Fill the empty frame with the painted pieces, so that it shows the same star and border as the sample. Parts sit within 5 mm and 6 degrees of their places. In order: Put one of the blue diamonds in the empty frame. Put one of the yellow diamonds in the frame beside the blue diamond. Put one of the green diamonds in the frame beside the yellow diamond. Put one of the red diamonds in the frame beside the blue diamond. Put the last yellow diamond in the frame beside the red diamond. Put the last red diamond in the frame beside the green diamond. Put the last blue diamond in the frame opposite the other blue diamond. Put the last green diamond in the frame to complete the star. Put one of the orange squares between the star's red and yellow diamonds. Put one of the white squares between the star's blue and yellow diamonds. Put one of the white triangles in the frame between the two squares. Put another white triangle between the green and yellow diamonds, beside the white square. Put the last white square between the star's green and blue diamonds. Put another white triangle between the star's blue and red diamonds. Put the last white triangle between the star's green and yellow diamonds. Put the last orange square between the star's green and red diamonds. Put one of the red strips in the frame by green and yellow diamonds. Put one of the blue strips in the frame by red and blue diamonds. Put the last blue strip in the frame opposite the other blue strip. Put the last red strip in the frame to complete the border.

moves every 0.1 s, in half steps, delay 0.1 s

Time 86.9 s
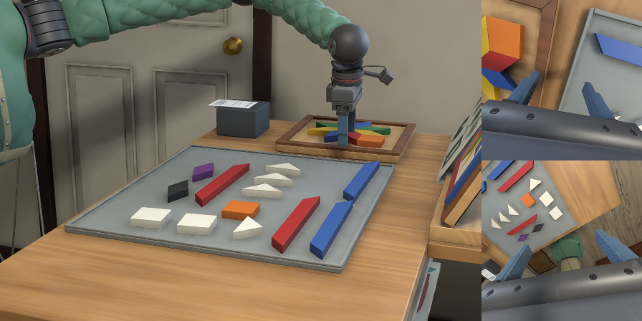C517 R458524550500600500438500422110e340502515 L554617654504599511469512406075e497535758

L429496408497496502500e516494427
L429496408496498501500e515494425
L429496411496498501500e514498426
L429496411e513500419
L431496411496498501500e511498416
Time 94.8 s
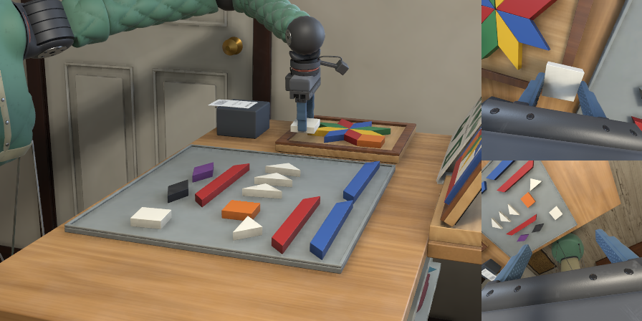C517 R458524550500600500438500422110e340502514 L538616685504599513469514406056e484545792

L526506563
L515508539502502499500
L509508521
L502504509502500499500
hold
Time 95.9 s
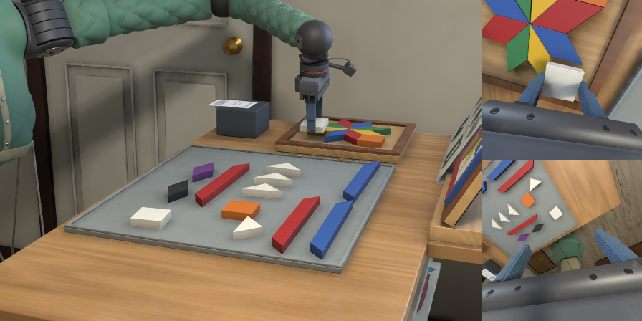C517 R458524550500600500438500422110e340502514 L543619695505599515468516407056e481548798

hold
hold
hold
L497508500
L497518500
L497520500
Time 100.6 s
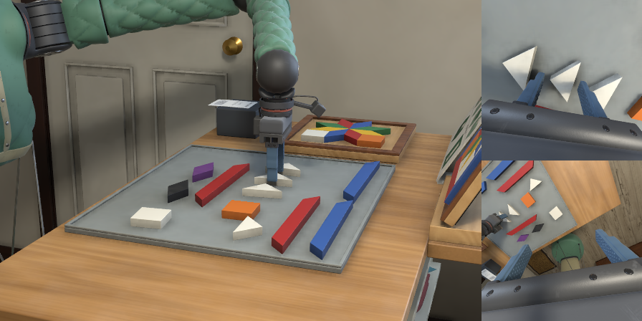C517 R458524550500600500438500422110e340502515 L516627618500600500478500402058e502540740

hold
hold
L498496501500500500473
hold
hold
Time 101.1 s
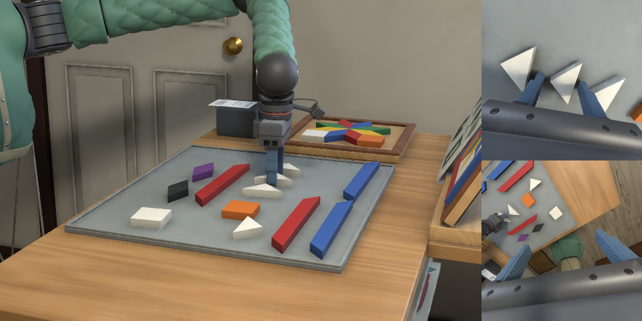C517 R458524550500600500438500422110e340502515 L516628618500600500478500402058e502540740

hold
hold
hold
hold
L497498500500500500490
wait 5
L497488500
L498474501
L503458508502502499500e498484494
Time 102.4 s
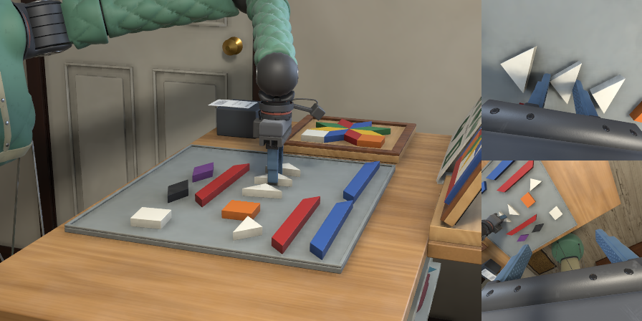C517 R458524550500600500438500422110e340502515 L516627618500600500478500402039e501539741

L509446518
L524446544503502498500
L541458572506502498500
L552474586506502498500e491502550
L555486591509504498500e490502549
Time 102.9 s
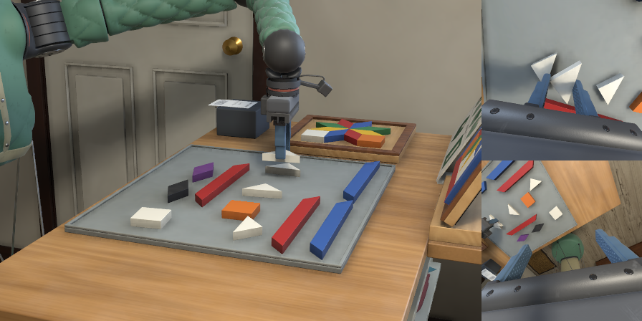C517 R457524550500600500438500422110e340502515 L523616630501600503476503403039e499536753

L557494593509504498500e490508546
L557494590508504497500e490514543
L557494593508504497500e489512544
L556496596509504498500e487510543
L556496596510504497500
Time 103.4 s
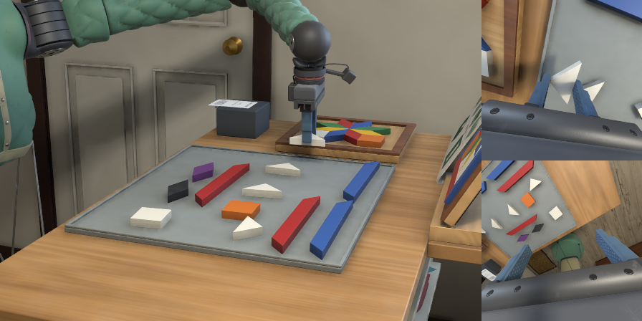C517 R458524550500600500438500422110e340502515 L539615655503600509473510404039e494538769

L557496593509504495500
L555498591508504497500
L552500586509504498500e491510525
L545504574509504498500e494506515
L533504555506504498500e500506503
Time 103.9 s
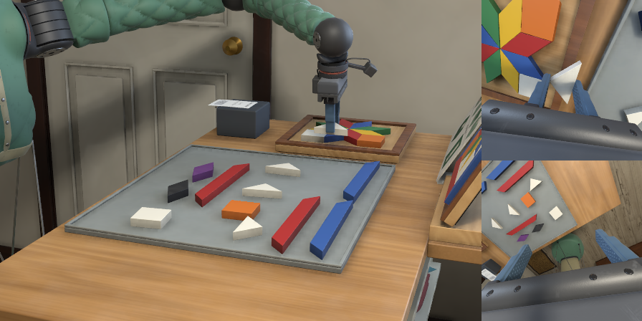C517 R458524550500600500438500422110e340502514 L554616679505598517469517406039e490542781

L520508535506502498500
L509508518
L501506507
hold
hold
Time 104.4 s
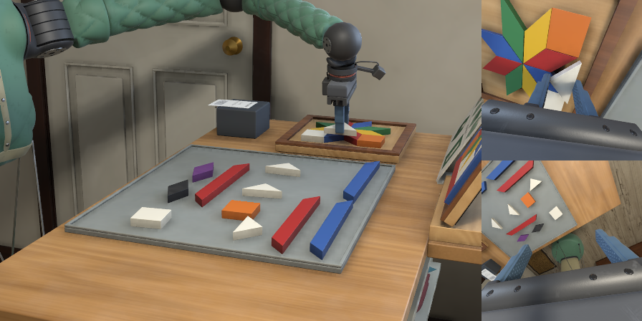C517 R458524550500600500438500422110e340503514 L558619686506598520468521407039e489543782

hold
L497506500
L497516500
L497520500
L498514501
L500510503
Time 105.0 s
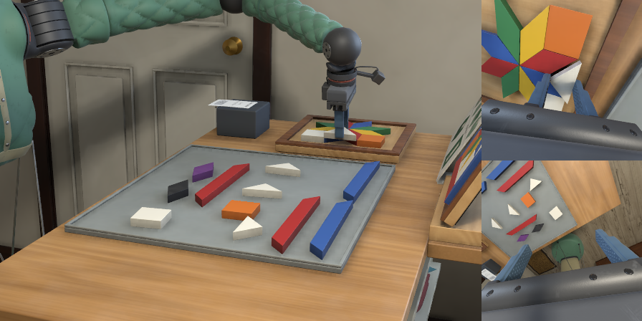C517 R458524550500600500438500422110e340503515 L558622686506598520468521407039e489544782

L499504506
L498502504
L497500502500502500510
L498498501500502500509
hold
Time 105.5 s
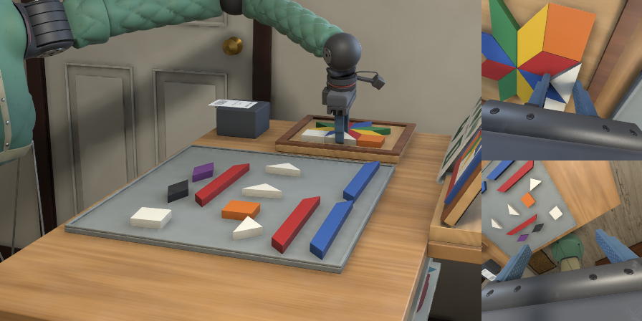C517 R458524550500600500438500422110e340503515 L559625687506598520467521408049e489545783

L497496500
hold
hold
L497486500
L495474496
L482466481e508486478
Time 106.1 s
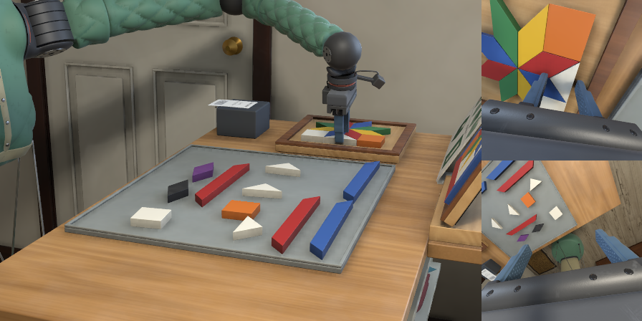C517 R458524550500600500438500422110e340503514 L559623687506598519467520408048e489545783

L469466460497500500500e511480471
L454472437496500501500
L440482420492500503511
L433490410491502505500e522494447
L432496409490502503500e521490446
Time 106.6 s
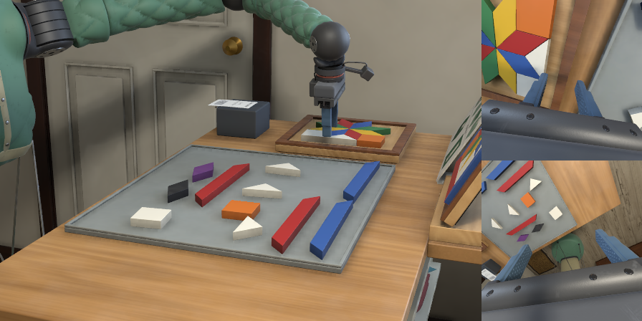C517 R458524550500600500438500422110e340503514 L546617670505599515467515407059e492541776

L432496406490502503500e522490440
L429496406488502504500e522494437
L433498410488502504500e521494438
L437500415490502503500
L446502428490502503500
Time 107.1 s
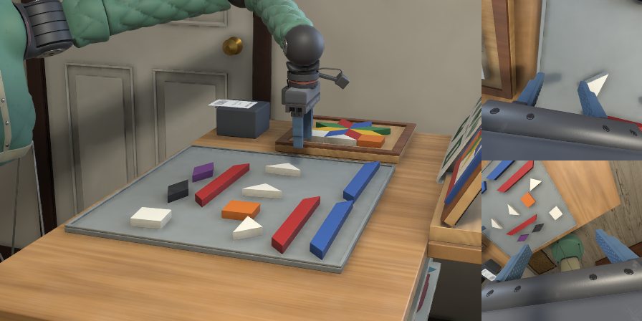C517 R458524550500600500438500422110e340503515 L529618645502600505465505407059e496538763

L455504442492502503500
L469508460494500502500
L482508476496500501500
L491504492
L496498498498500501500
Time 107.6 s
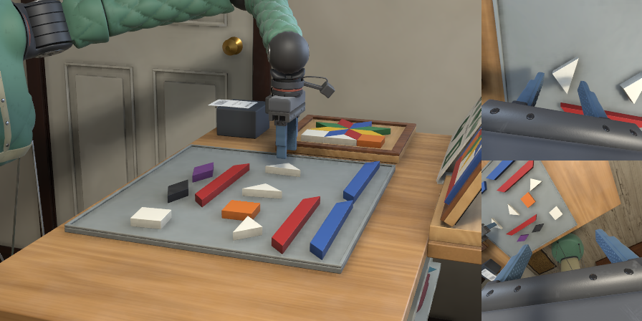C517 R458524550500600500438500422110e340502515 L522620635500600500464500407059e498539758

hold
hold
L498510501e505502484
L498522501
L497526500
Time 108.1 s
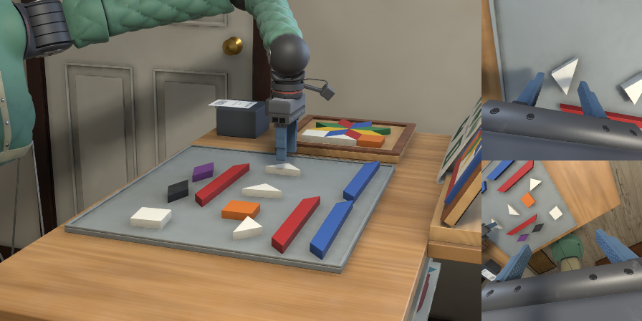C517 R457524550500600500438500422110e340502515 L523623636500600500464500407059e498540757

L497526500
L497520500
L497512500
L497504500
L497500500
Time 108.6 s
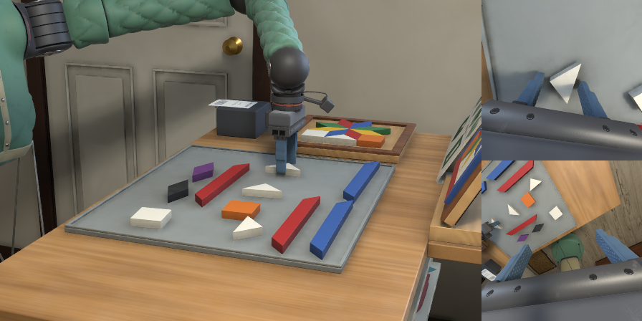C517 R458524550500600500438500422110e340502515 L523628635500600500464500407059e499542757

hold
L497498500499500498472
hold
L498496501500500500500
hold
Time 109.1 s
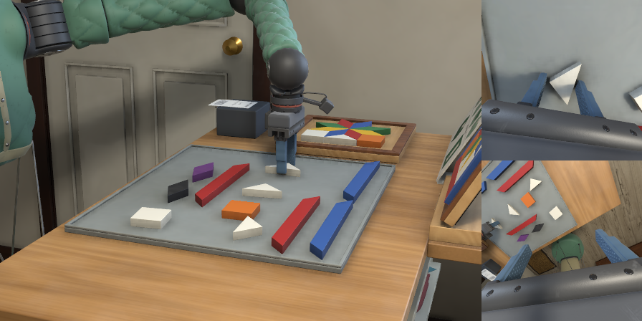C517 R458524550500600500438500422110e340502515 L523628636500600499464500407039e499542757

hold
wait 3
L497486500
L497474502500502500500
L499458508499508498500
L504446522499516498500e494486512
